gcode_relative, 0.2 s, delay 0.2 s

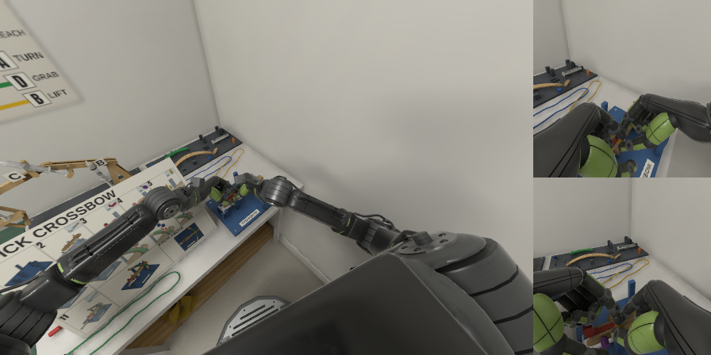R 481 -86 106, 23 57 -79, 94 -34 3, 0, tips 16 38 125, 16 57 125, 6 45 65, -10 42 58, -22 41 52. L 463 -70 125, -23 -63 -74, -94 34 0, 19, tips 15 -23 124, 16 -70 126, 6 -44 75, -10 -40 66, -21 -39 60. Base. Head -24 49. Camera 94 -32 625, 60 -27 -75, -41 -91 0

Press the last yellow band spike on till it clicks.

T1 G91 G1 X0.0 Y0.0 Z0.0 A0.0 B0.0 C0.0 S0.2
T2 G91 G1 X0.1 Y0.0 Z-1.9 A0.0 B0.0 C0.0 S19.0
T2 M100 (index) -0.5 -0.3 -1.1
